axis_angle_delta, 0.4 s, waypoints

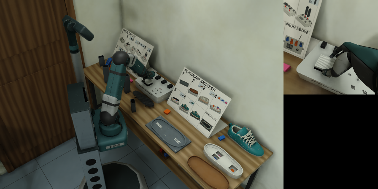R 428 441 87, -13 39 -91, 95 32 0, 31, tips 15 15 124, 15 76 125, 6 45 63. Base. Camera -46 -1139 1370, 20 73 -66, 96 -28 -2

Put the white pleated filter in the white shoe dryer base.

position: -0.1 0.1 -1.1; rotation: -0.01 -0.01 1.00 0.5; gripper: 1.5; thumb: 0.1 1.7 -0.2; index: 0.2 -1.7 -0.3; middle: 0.0 0.0 0.0
base: 0.0 0.0 0.0
